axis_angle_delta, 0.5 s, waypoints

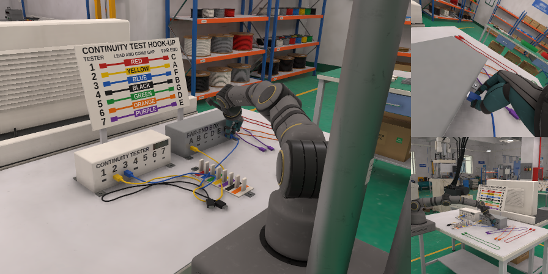R 580 -424 38, 29 1 -96, -4 -100 -3, 3, tips 10 28 104, 13 48 105, 6 38 52. Base. Camera -200 563 525, 63 -68 -37, -73 -69 3

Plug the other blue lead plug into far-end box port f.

position: 1.9 0.5 -0.1; rotation: 0.06 -0.75 -0.66 0.5; gripper: 0.0; thumb: 0.6 2.6 -1.1; index: 0.5 -2.6 -1.4; middle: 0.0 0.0 0.0
base: 0.0 0.0 0.0
